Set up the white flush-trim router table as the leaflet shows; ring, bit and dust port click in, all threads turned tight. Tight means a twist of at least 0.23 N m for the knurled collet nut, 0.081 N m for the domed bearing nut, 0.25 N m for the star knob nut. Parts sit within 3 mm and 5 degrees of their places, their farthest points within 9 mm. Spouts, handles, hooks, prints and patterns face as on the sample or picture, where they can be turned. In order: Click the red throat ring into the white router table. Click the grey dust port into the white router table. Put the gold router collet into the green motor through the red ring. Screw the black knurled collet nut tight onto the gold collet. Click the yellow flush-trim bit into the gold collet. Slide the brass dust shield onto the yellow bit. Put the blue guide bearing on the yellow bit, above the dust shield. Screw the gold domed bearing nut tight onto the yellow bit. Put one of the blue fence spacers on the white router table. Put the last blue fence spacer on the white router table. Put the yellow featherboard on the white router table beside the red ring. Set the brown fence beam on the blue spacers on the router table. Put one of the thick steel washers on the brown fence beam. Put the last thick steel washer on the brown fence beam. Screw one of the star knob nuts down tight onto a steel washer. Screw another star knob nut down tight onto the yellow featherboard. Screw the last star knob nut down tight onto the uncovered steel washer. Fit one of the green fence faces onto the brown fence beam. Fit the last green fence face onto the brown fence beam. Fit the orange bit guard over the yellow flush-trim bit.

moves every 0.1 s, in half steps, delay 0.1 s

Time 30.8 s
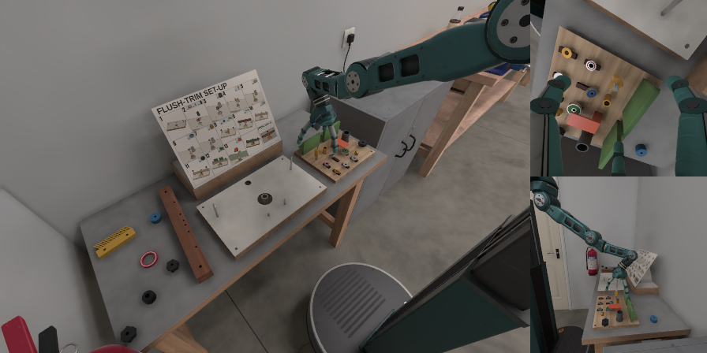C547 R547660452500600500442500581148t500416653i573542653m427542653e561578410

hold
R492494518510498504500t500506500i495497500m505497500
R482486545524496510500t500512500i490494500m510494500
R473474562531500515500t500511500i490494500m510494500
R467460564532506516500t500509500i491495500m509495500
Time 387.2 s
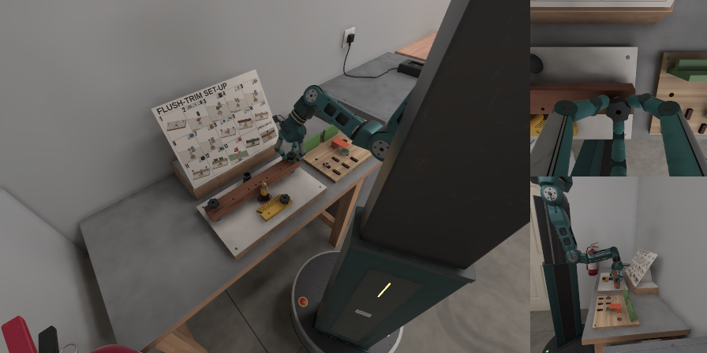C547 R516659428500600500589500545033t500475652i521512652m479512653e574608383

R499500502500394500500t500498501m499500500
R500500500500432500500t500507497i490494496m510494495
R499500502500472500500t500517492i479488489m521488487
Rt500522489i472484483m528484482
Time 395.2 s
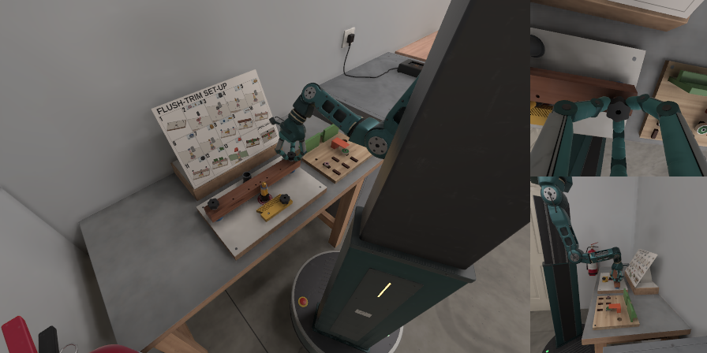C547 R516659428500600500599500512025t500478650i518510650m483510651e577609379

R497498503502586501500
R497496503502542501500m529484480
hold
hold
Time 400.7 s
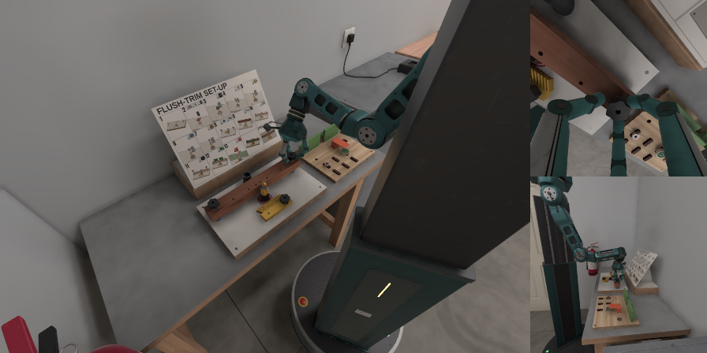C547 R516659428499600500564501577036t500468652i519511653m479512653e569605390

Rt500513496i484491491m518489491
Rt500522491i474485483m529483482
Rt500522490i470483479m533481478
R498498499500498500500m532482478
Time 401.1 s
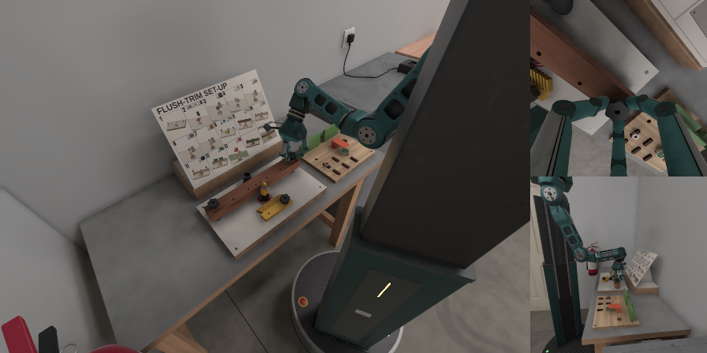C547 R516659428500600500565500576026t500477650i517510652m482511652e569605390

R498498499500502500500t500517492
R498498499500536500500
R498498499500580500500
R500498497500608500500
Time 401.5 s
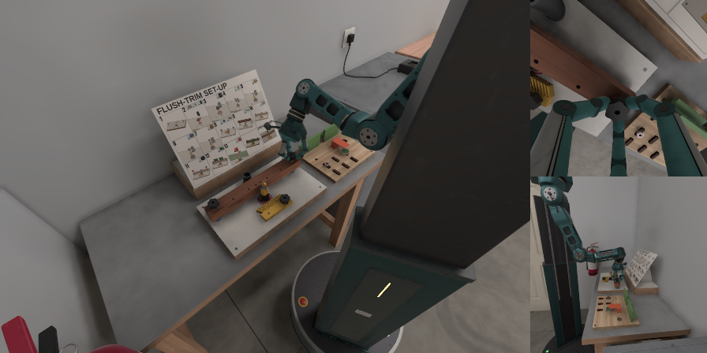C547 R516659428500600500582500557026t500477650i517510651m482511652e572606387

R498498499502616501500
R497498497502616501500
R497498497502614501500
R496498499500582503500
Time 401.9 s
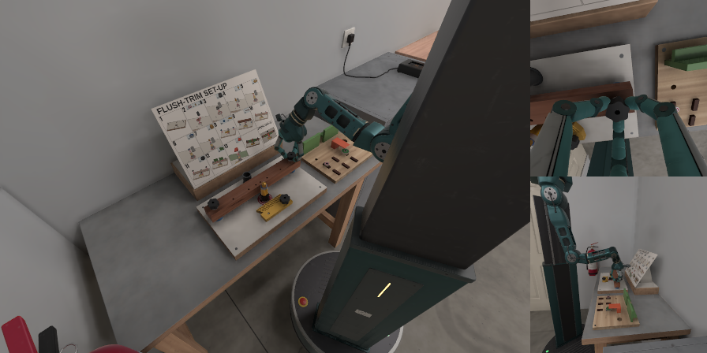C547 R516659428501600500598499481025t500477650i517510651m482510652e578609377

hold
R494498501502512501500
hold
hold
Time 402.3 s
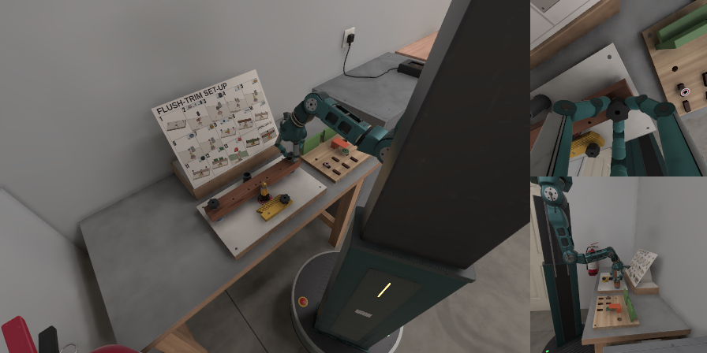C547 R516659428500600500594500467025t500478650i517510651m482510652e579610376

Rt500514493i475486483m527485482
R497500500t500506497i489494494m512493494
Rt500499500i500500501m500500501
Rt500499500i501500500m499500500
Rt500499500i501501500m499501500
R497502500t500498500i501501499m499501499
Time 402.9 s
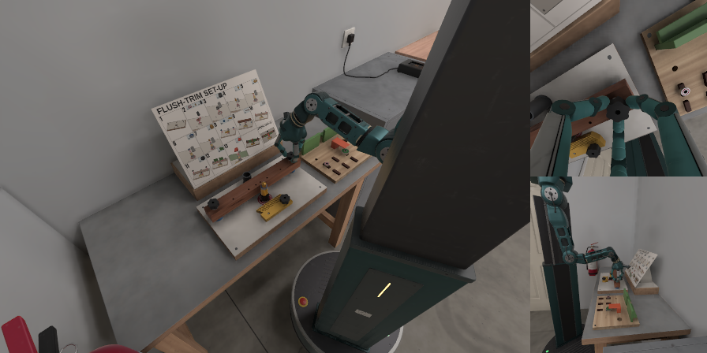C547 R516659428500600501594501465030t500476650i519511652m480512653e579610376

Rt500495500i504502499m497502499
Rt500493502i509505500m492505500
Ri510506500
Ri506503501m495503500
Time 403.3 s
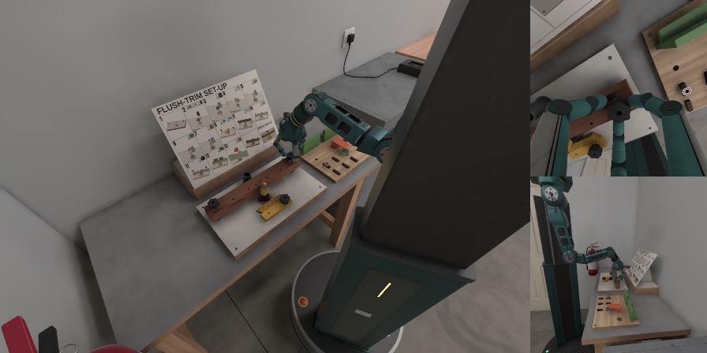C547 R516659428500600501593501465047t500469651i528516652m473516653e579610376

R500488500t500499501
R500472500t500499501m501499500
R506454508t500503501i496498500m504498500
R517442517498496499500t500504500
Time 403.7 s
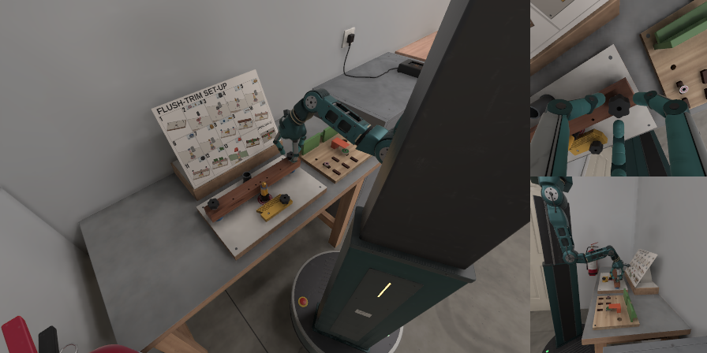C547 R517652429499600501594501465045t500470653i527516652m474515652e579610376

R535456539498490499500t500505500i496497500m504498500
R556484561500484500500t500502499i498499499m502499499
R569504577500480500500t500509497i489494496m511493496
R575510582500478500500t500501500i498499500m501499500
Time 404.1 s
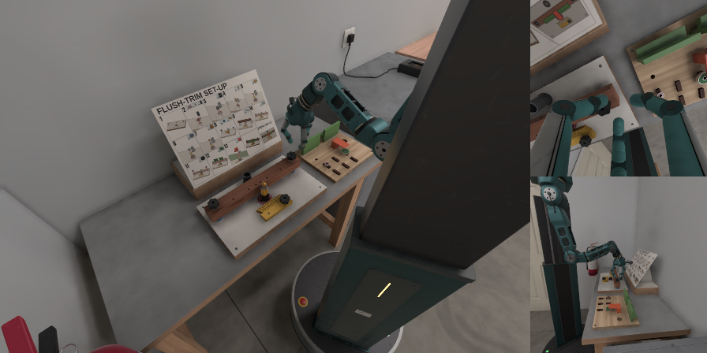C547 R527649440500600500597501474034t500475651i522513651m478512651e579609382

R573510584500476500500t500507498i491495497m509495497
R573512581500478500500t500496502i504502502m496502502
R573512581501478498500
R573512581501478498500
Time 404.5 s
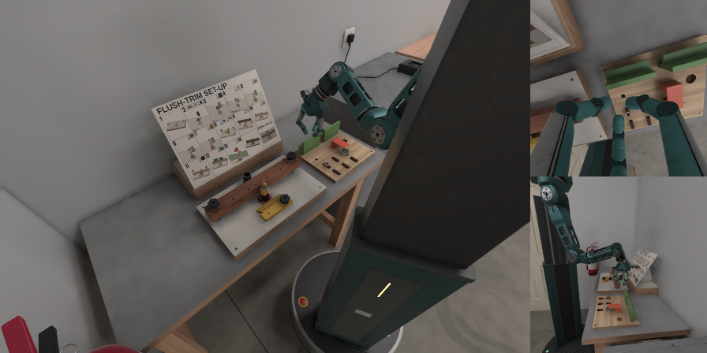C547 R544652459499600500600501493033t500474652i522512652m479512652e580606394

R573512581501478498500
R573512581500478500500
R570514576500478500500
R565516572501480498500
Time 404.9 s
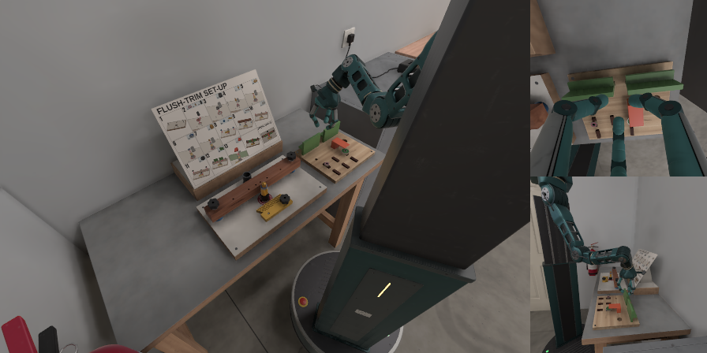C547 R559654476499600500600501509036t500474653i523513652m478513652e583599410

R551514558501486498500
R537510541501490498500
R521506522500494500500
hold
